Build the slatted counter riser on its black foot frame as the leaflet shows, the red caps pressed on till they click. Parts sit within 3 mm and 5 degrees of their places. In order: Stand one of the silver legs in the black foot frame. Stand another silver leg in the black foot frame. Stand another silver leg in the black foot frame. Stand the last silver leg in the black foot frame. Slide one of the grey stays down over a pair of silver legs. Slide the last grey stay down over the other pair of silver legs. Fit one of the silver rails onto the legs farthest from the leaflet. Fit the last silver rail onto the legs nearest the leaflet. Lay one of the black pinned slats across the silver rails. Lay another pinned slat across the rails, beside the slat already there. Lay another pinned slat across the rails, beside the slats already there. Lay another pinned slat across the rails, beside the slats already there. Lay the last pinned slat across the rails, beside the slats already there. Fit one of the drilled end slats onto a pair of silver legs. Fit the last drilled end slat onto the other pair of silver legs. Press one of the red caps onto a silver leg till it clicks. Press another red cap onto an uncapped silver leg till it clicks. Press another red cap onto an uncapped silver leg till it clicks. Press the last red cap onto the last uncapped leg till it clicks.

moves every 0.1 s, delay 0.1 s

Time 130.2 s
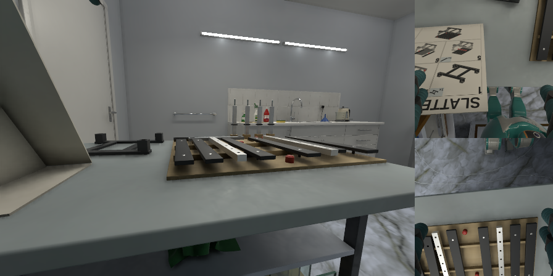C507 R533462291500600499401500485126t500425646i512574647m488574647e605422280 L437452312500600499599500515126t500575645i512426647m488426647e487419263 E491508

hold
E490503
E465512
E432523
E404532
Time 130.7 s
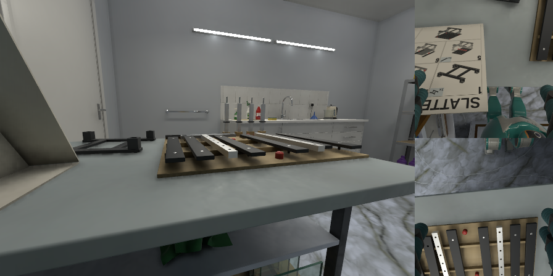C509 R528461294500600499403500477126t500425646i512574647m488574647e600422288 L430451306500600499597500523126t500575645i512426647m488426647e484418262 E486509

E390536
E396535
E421527
E454516
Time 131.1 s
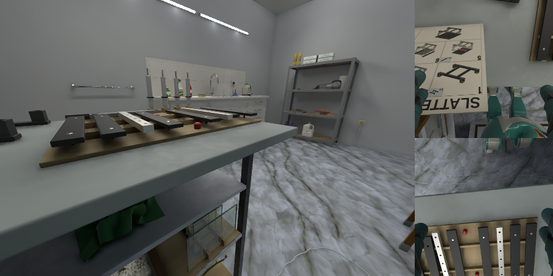C518 R496458300500600500422500437126t500425646i512574647m488574647e563418326 L403447269501600500578500563126t500575645i512426647m488426647e470415252 E461518

hold
hold
hold
hold
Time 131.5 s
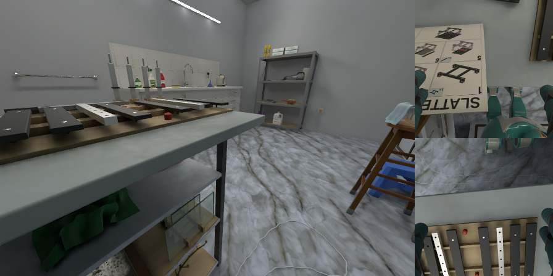C520 R488457299500600500429500429126t500425646i512574647m488574647e552417333 L399447258501600500570500571126t500575645i512426647m488426647e468414249 E454520

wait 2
R500498500e496503503 L500498500
R501491499501500500500e491506508 L501490499e499500504
R501482499501500501500e486504510 L502480498501500501500e497498507
R501475499501500501500e485500509 L502474499e496493506
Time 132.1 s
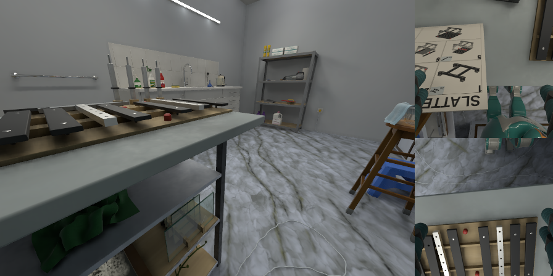C520 R488456299500600500430500429126t500425646i512574647m488574647e550420334 L399446258501600500570500571126t500575645i512426647m488426647e467415249 E454520

R501474500e485496506 L501474499e494489503
R500478500e487496504 L499478500e494489502
R499485501e490497502 L498486501e497487500
R498495502499500499500e490504503 L498498503499500499500e499491499
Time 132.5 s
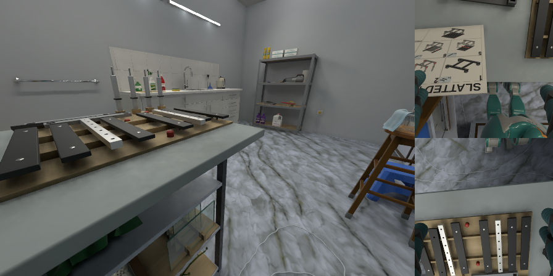C520 R489456297499600501430500429126t500425646i512574647m488574647e545430336 L401445256500600501570500571126t500575645i512426647m488426647e466422250 E454520

R498502502e491509503 L498504503e498500501
L499505502499500499500e497504502
hold
R500498499500500500500
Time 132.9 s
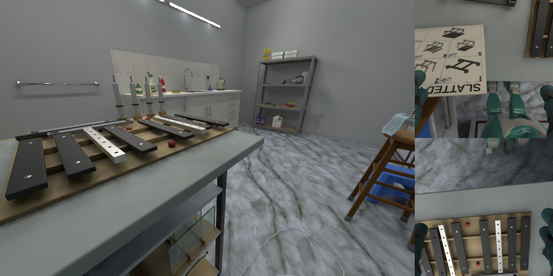C520 R489461298500600499429500429126t500425646i512574647m488574647e542437337 L400451257501600499570500571126t500575645i512426647m488426647e466426250 E454520

Rt500501500i500499500m500499500
R498499499500502500500t500509500i500491500m500491500 L497499494501500501500e503495497
R494498496500505500500t500512500i500488500m500488500e495493497 L493500485502500502500e503489494
R488498492500509500500t500511500i500489500m500489500e493487494 L489500473503500503500e502487493
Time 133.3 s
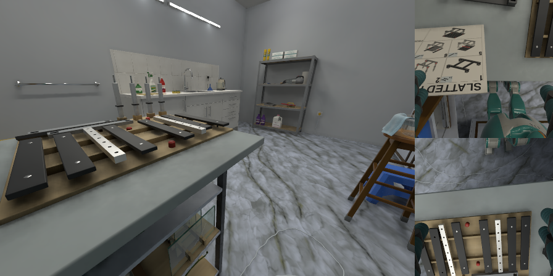C520 R489461297500600499429500430126t500428646i512571647m488571647e542437337 L400450256500600500570500571126t500575645i512426647m488426647e466425249 E454520

R483501489500513500500t500508499i500490499m500490499e491484492 L486500463504500504500e501494496
R479504487500516500500t500507500i500489500m500489500e489483491 L483500457504500505500e495488493
R478507487500518500500t500506500i500489500m500489500e485486491 L482501456504500505500
R477506486500518501500t500506500i500488500m500488500e487484490 L482499455505500505500
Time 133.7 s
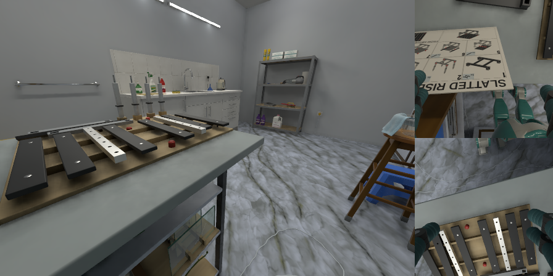C520 R482462293501600499417501444099t500440646i512556647m488556647e537431334 L394451241495600506570500571126t500575645i512426647m488426647e465420246 E454520

R478509486500518501500t500507500i500489500m500489500e485487490 L482502455504500505500
R478508486501518501500t500508500i500489500m500489500e481490490 L482499455504500506500
R478510487500518500500t500508500i500488500m500488500e480495492 L483501456504500505500
R477510487500517501500t500509500i500488500m500488500 L482501455505500505500
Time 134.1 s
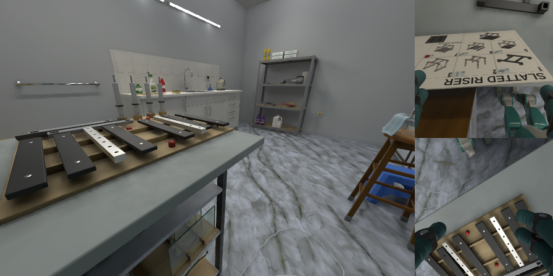C520 R472465287501600500405501470078t500448646i512543647m488543647e530425330 L385451221487598513570500571126t500575645i512426647m488426647e459413241 E454520

R477510486500517501500t500509500i500488500m500488500 L482501455504500505500
R479511486500517500500t500509500i500488500m500488500 L483500456504499505500e482478473
R500500499500500500500t500510500i500488500m500488500 L500500499500500500500
Rt500512500i500494500m500494500
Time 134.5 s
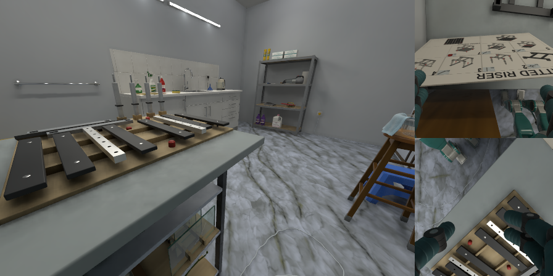C520 R462470281501600500400501496054t500459646i512529647m488529647e521424325 L379451208482597519571499571126t500575645i512426647m488426647e453407234 E454520

R506497503t500512500i500495500m500495500
Rt500513500
Rt500502499i500496499m500496499
Rt500502499i500496499m500496499
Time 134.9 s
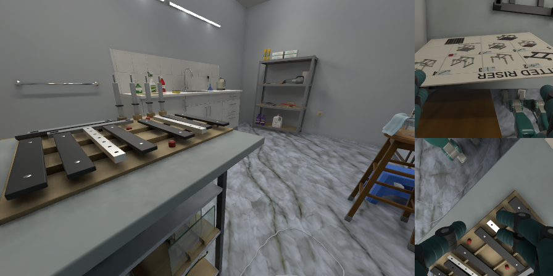C520 R464469283501600500401501489032t500472646i512522647m488522647e523424327 L379451207482597518571500570126t500575645i512426647m488426647e453407234 E454520

R499501498500501500500t500506497i500493498m500493498 L497499504
R496503497500504500500t500504500i500499500m500499500 L490499511
R492506496500506500500t500509498i500496499m500496499 L482501517
R489508495500508500500t500513496i500493497m500493497 L477501520
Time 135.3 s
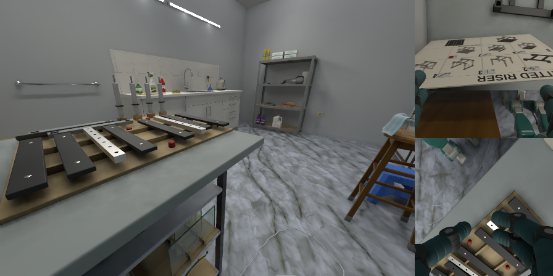C520 R463469282501600500400501492022t500478644i512517646m488517646e522424326 L377451210482597518571500571126t500575645i512426647m488426647e451408235 E454520

R489508494500509500500t500499501i500504501m500504501 L474501518
R489507493500509501500 L472499514
R491506494500508501500 L470499508
R493505495500506500500 L469500503
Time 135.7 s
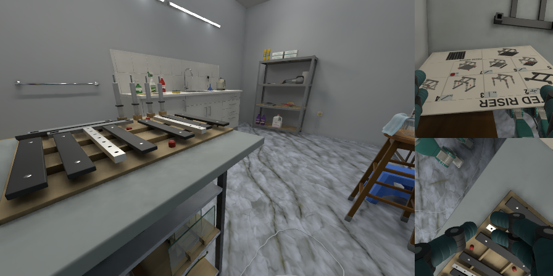C520 R459473279500600500400500505019t500481644i512517646m488517646e517425325 L366451217482597518571500571126t500575645i512426647m488426647e443410235 E454520

R495503497500503500500 L468501498
R498501499 L468500495
L473499495
L479500496
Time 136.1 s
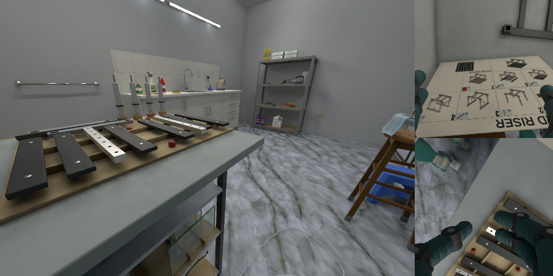C520 R456474278500600500401500510025t500478645i512520647m488520647e515425324 L352451217483597518571500570126t500575645i512426647m488426647e431412229 E454520

L486500497
hold
hold
hold
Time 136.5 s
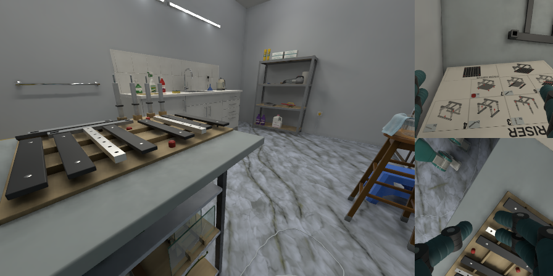C520 R457474278500600500401500510025t500478645i512520647m488520647e515425324 L345451216482597518571500571126t500575645i512426647m488426647e425413226 E454520

hold
hold
B500498500
B499496501
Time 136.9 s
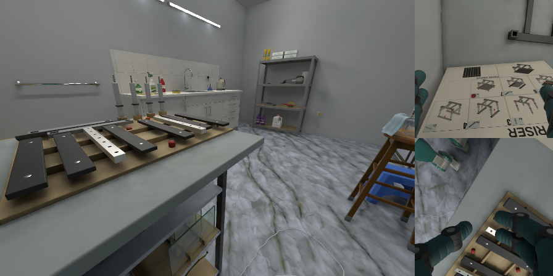C520 R457474278500600500401500510025t500478645i512520647m488520647e515425324 L345451216482597518571500571126t500575645i512426647m488426647e425413226 E454520

B499493501
B498489502
B498486503
B498484503
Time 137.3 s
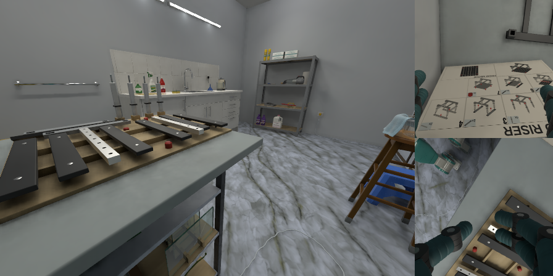C520 R457474278500600500401500510025t500478645i512520647m488520647e515425323 L345451216482597519571500571126t500575645i512426647m488426647e425413226 E454520

B497482503
B496479504
B496476505
B496474505
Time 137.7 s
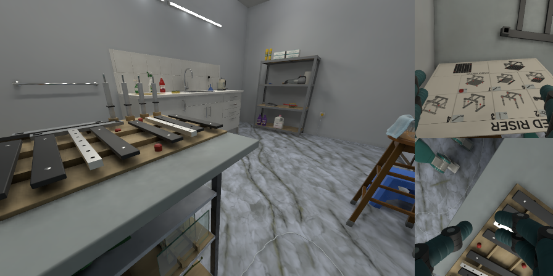C520 R457474278500600500401500510025t500478645i512520647m488520647e514425323 L345451216482597519571500571126t500575645i512426647m488426647e424413226 E454520

B496472505
B496470506
B495469507
B495467507
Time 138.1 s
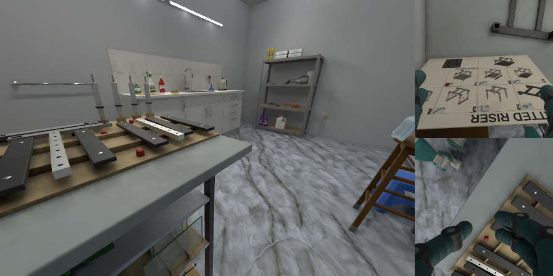C520 R457474278500600500401500510025t500478645i512520647m488520647e514425323 L345451216482597518571500571126t500575645i512426647m488426647e424413225 E454520

B495465506
B494464507
B494463507
L500500500 B494462508
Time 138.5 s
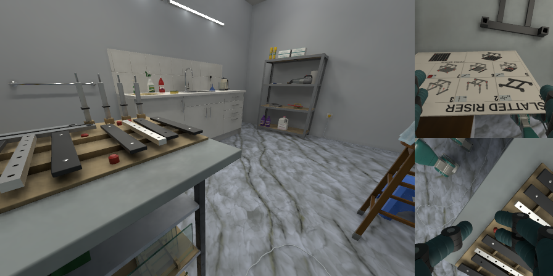C520 R457474278500600500401500510026t500478645i512520647m488520647e514425322 L345451216482597518571500571126t500575645i512426647m488426647e424413225 E454520

B494462508
B494461508
B494461507
B494461507
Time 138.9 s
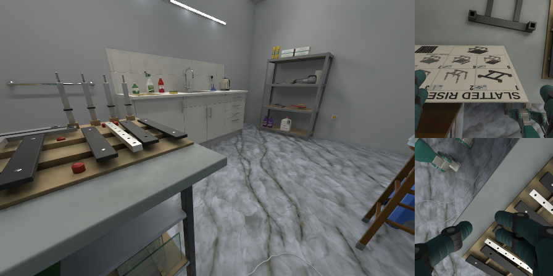C520 R457474278500600500401500510026t500478645i512520647m488520647e514425322 L345451216482597519571500571126t500575645i512426647m488426647e424413225 E454520

B494461507
B494462508
B494463508
B495464507
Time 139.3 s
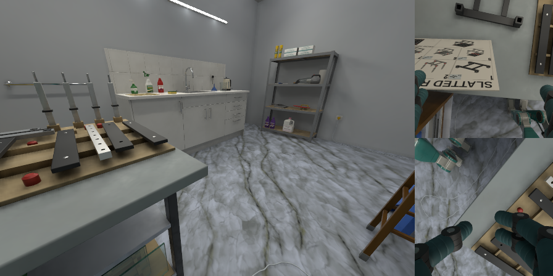C520 R457474278500600500401500510026t500478645i512520647m488520647e514425322 L345451216482597518571500571126t500575645i512426647m488426647e424413225 E454520

B495464507
B495466507
B495468506
B495469506
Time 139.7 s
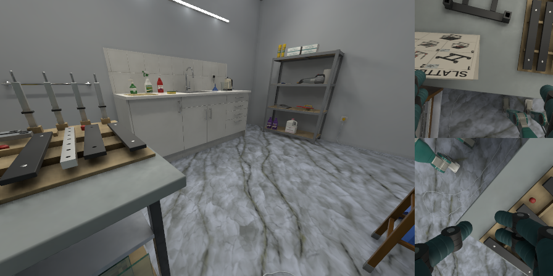C520 R457474278500600500401500510026t500478645i512520647m488520647e514425322 L345451216482597518571500571126t500575645i512426647m488426647e424413225 E454520

B495471506
B496473505
B496475504
B497478504
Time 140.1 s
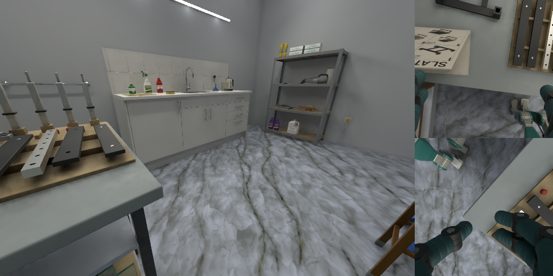C520 R457474278500600500401500510026t500478645i512520647m488520647e514425323 L345451216482597518571500571126t500575645i512426647m488426647e424413225 E454520

B497481504
B497483504
B498485503
B498488502
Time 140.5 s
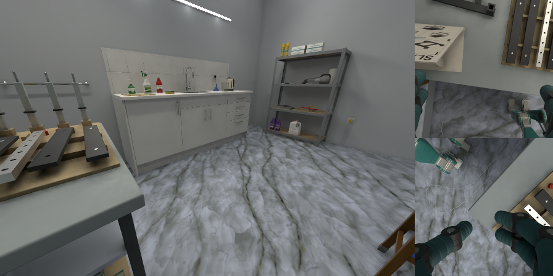C520 R457474278500600500401500510026t500478645i512520647m488520647e515425323 L345451216482597518571500571126t500575645i512426647m488426647e425413226 E454520

B498492502
B499495501
B500497501
hold
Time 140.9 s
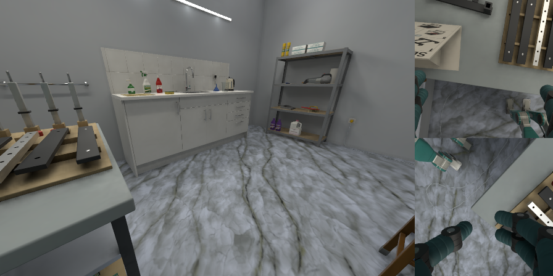C520 R457474278500600500401500510026t500478645i512520647m488520647e515425324 L345451216482597518571500571126t500575645i512426647m488426647e425413226 E454520

B500498502
B500495505
B499493508
B499490511
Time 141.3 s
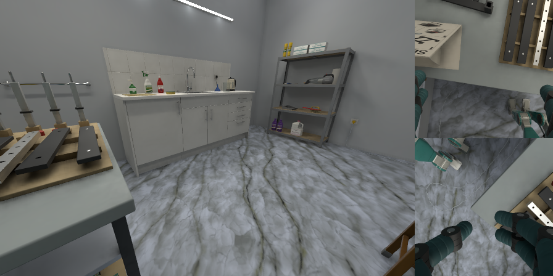C520 R457474278500600500401500510026t500478645i512520647m488520647e515425324 L345451216482597519571500571126t500575645i512426647m488426647e425413226 E454520

B499488513
B499486515
B499484518
B499482521
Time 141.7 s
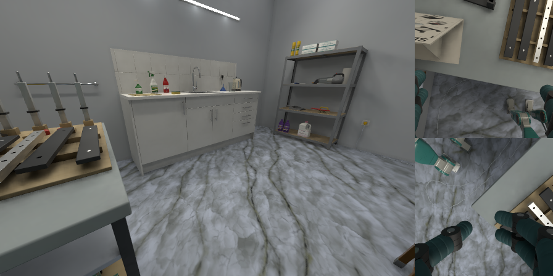C520 R457474278500600500401500510026t500478645i512520647m488520647e515425323 L345451216482597519571500571126t500575645i512426647m488426647e425413226 E454520

B498480523
B498479524
B498477526
B498474529
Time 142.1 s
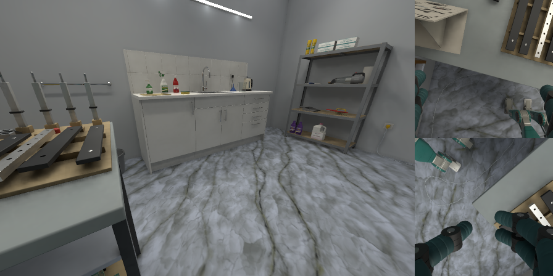C520 R457474278500600500401500510026t500478645i512520647m488520647e515425323 L345451216482597519571500571126t500575645i512426647m488426647e424413226 E454520

B498472531
B499471533
B499470535
B498468536
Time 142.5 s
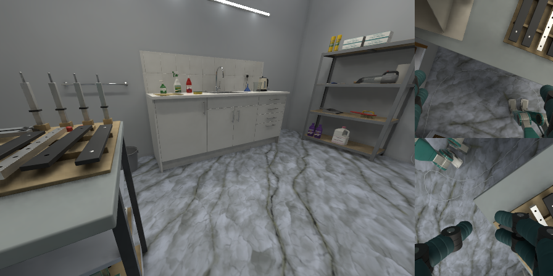C520 R457474278500600500401500510026t500478645i512520647m488520647e515425323 L345451216482597519571500571126t500575645i512426647m488426647e424413226 E454520

B498467537
B498466539
B498465540
B498463541
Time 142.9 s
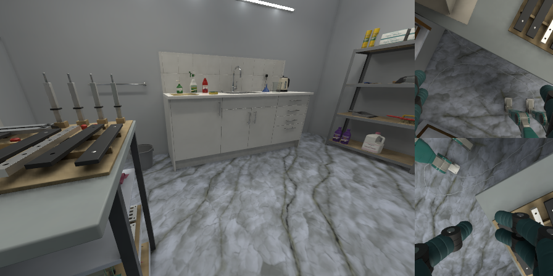C520 R457474278500600500401500510026t500478645i512520647m488520647e515425322 L345451216482597519571500571126t500575645i512426647m488426647e424413226 E454520

B498462542
B498462544
B498462544
B498461544
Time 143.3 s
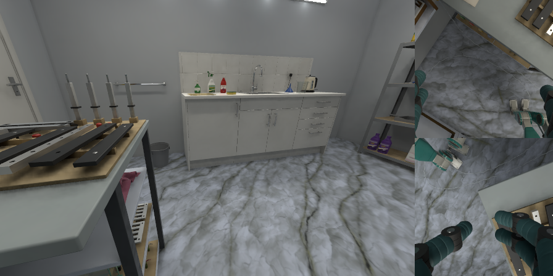C520 R457474278500600500401500510026t500478645i512520647m488520647e515425322 L345451216482597519571500571126t500575645i512426647m488426647e424413226 E454520

B498460545
B498460545
B498460545
B498460545
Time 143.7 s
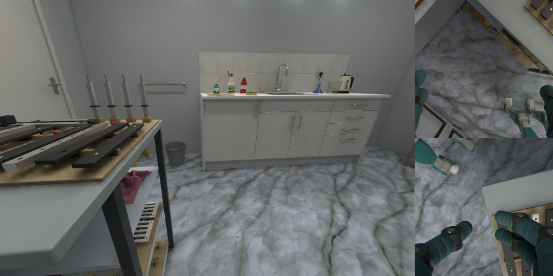C520 R457474278500600500401500510026t500478645i512520647m488520647e515425322 L345451216482597519571500570126t500575645i512426647m488426647e424413226 E454520

B498461545
B498461544
B498461544
B498462543
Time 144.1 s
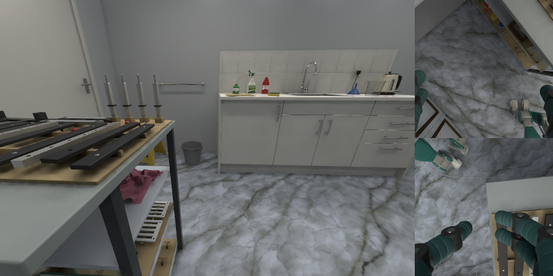C520 R457474278500600500401500510026t500478645i512520647m488520647e515425322 L345451216482597519571500571126t500575645i512426647m488426647e424413226 E454520

B498463543
B498463542
B498464540
B498465539
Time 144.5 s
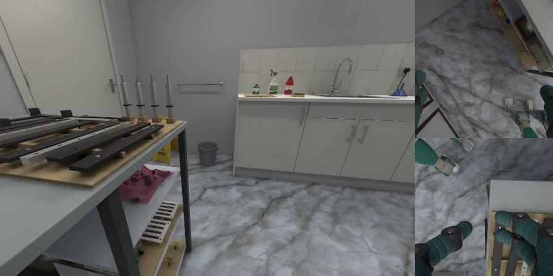C520 R457474278500600500401500510026t500478645i512520647m488520647e515425322 L345451216482597519571500571126t500575645i512426647m488426647e424413226 E454520

B498467538
B498468536
B498470535
B498471533
